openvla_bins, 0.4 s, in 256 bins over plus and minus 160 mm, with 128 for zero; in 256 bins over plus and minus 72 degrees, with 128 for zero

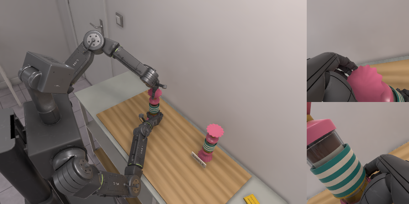R -1 64 1285, -18 -44 88, 98 -9 16, 56, tips 13 8 105, 17 77 107, 4 76 105, -11 75 102, -23 76 91. L 8 -53 1173, -5 72 70, -25 67 -70, 75, tips 13 5 104, 18 -84 105, 3 -82 106, -10 -78 102, -23 -79 90. Base. Camera 1016, 4 -72 -69

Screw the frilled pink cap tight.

128 128 128 128 128 128 130 128 128 128 128 128 128 128 128 128 128 128 128 128 128 128 128 129 128 124 182 180 185 129 112 128 128 137 129 128 132 128 128 129 128 128 129 129 128 128 128
